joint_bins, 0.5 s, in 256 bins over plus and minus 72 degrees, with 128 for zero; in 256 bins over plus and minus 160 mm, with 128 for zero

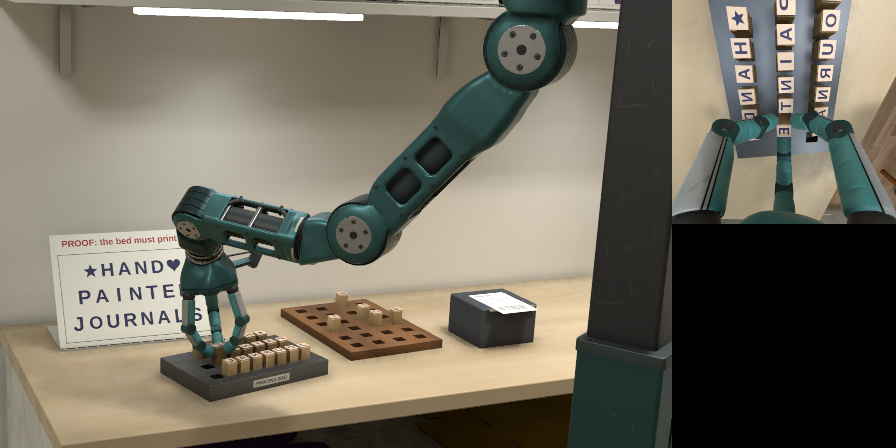R joints -13 33 63 -38 -83 -123, 562 36 58, -13 -10 -99, -69 73 2, 18, tips 0 -17 151, 15 9 152, -15 8 152. Torso joints 751. Base. Camera -545 1348 649, 55 -81 -22, -82 -57 5

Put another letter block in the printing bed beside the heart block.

130 117 144 131 134 130 4 128 127 128 128 128 128 127 128 128 128 128 128 128
